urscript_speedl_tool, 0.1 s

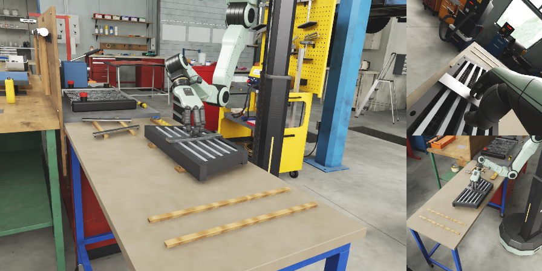R -23 311 1153, 0 100 0, 46 0 -89, 42, tips 20 25 148, 30 86 150, 8 86 150, -13 49 79. Base. Camera 398, 1 28 96, 100 -5 0

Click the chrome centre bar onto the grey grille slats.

speedl(in_tool([0.001, 0.000, 0.046, 0.00, 0.00, 0.00]), a=5)
rq_move(160)
set_thumb([0.000, 0.000, 0.000])
set_index([0.000, 0.000, 0.000])
set_middle([0.000, 0.000, 0.000])
set_ring([0.000, 0.000, 0.000])
set_base([0.000, 0.000, 0.00])
